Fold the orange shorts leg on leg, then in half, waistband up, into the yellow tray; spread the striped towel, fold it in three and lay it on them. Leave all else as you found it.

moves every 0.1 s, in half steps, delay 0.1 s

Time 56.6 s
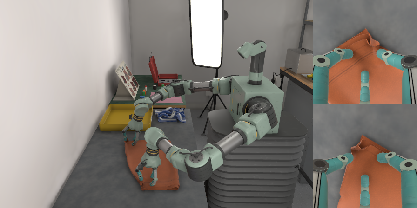C522 R459704614469595502595531496051t500467646i529517646m471517647e534632652 L488704519486599501401486504051t500533647i529483646m471484647e540646463

R457498503499500508500 L460498503
R452498502499500508500 L454498502
R449496502501500510500 L452496502
R449496502501500510500 L452498502
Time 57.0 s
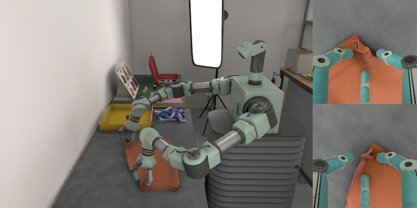C522 R452704615465594501594535496051t500467646i529517646m471517647e533633648 L482705520486599501401486504051t500533647i529483646m471484647e537646466

R452496502501500510500 L454498502
R460498503501500507500 L462498501
R469496501501500507500 L467496502
R482496500501500507500 L477496501
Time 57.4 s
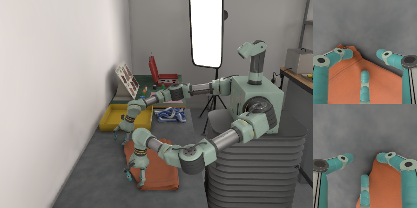C522 R443704615461592502592539496051t500467646i529517646m471517647e531635640 L474705520486599501401486504051t500533647i529483646m471484647e534645472

R490494501 L484494503
R498490501501500504500 L491490502
R500484500 L493484501
R502476499 L496480501
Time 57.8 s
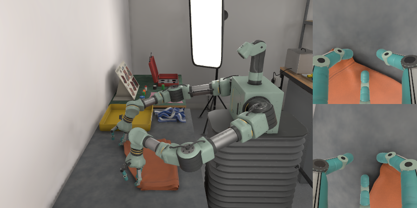C522 R440704615458591502591542496051t500467646i529517646m471517647e530636637 L470704520486599501401486504051t500533647i529483646m471484647e533644474

R502472499 L497474500
R504468499 L497472500
R504468499 L497468500
R504466499 L500470500
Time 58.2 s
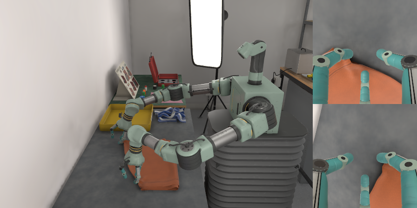C522 R439700615457590502590543497051t500467646i529517646m471517647e530633637 L469701520486599501401486504051t500533647i529483646m471484647e532642474

R504468499 L500470500
R504470499 L501472502
R504472499 L501474502
hold
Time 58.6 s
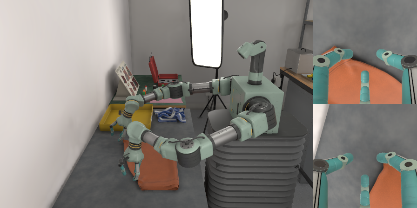C522 R439695615457590502590543496051t500467646i529517646m471517647e530630639 L469696520486599501401486504051t500533647i529483646m471484647e531639474

hold
hold
R503496500
hold
L503496500
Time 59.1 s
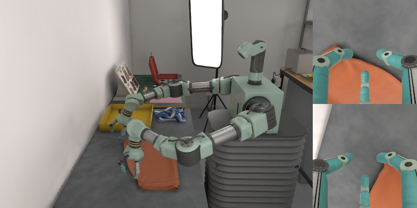C522 R439693615458590502590543496051t500467646i529517646m471517647e530629639 L469695520486599501401486504051t500533647i529483646m471484647e531638474

hold
hold
L502496499
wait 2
R511496504500496497500t500492500i506504500m494504500 L512494516499496498500t500508500i507497500m494496500
R517494507502490496500 L520494533500490497500
R522494513502484493500 L529492549500484497500t500506500i505497500
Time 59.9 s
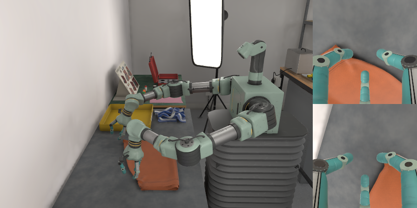C522 R439693615458591502591542497054t500465647i530517646m470518647e530629639 L469694520486599501401486504054t500535647i530482646m470483647e531638474

R524494516503482492500 L533494556500482497500
R527492516505478490500m499500500 L536494564500480497500m499499500e488498535
R528492518505478490500 L539494569502476496500e487498537
R531492518505474488500 L544492578502474496500e484488543
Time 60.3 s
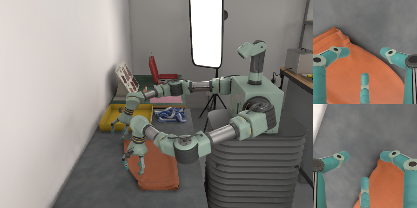C522 R443693617462592500592538507065t500459647i535521646m465521647e531628643 L474694529488599499401488494065t500541647i535480646m465480647e529638478

R533494519505474488500 L547492581502472496500e484492548
R534492521505472485500 L549490587502472496500
R537492521505470485500 L550490589502470496500
R538490523505470485500 L553492592503470495500e484496567
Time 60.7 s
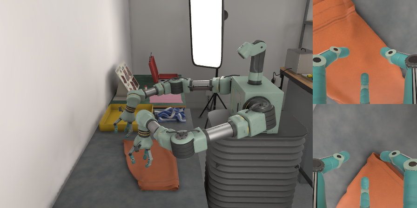C522 R448692620469595497592531522065t500459647i535521646m465520647e532626647 L481693543490599499403490478066t500541647i535480646m465479647e527636485

R538492523507468486500 L554492593503468495500e487496567
R538492523507468486500 L556490595503468495500
R538492523505468485500 L557490596502468496500
R538490520505468485500 L554490593502468496500e491494579
